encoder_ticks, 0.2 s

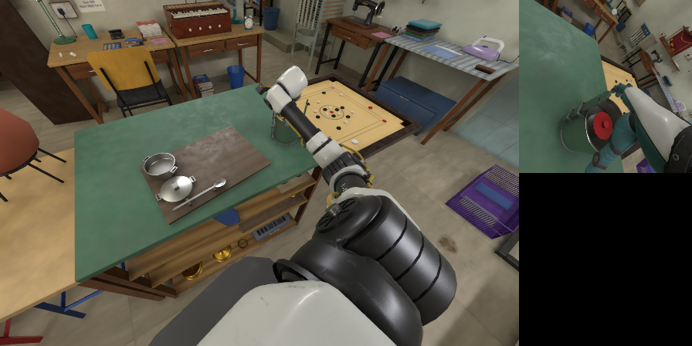R joints 23 51 89 19 -85 40, 472 -614 118, -7 -11 -99, 68 -74 4, 96, tips 14 -32 112, 21 125 111, 4 125 113, -12 126 109, -31 125 84. Torso joints 333. Base. Camera 69 -59 586, 43 -44 -79, -69 -73 3
2311,2629,3056,2259,1082,2499,96,14,-32,112,21,125,111,4,125,113,-12,126,109,-31,125,84,333,0,0,2048

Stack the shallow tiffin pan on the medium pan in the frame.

2321,2640,3108,2297,1058,2459,96,15,-32,112,21,125,111,4,125,112,-12,126,109,-30,121,88,333,0,0,2048
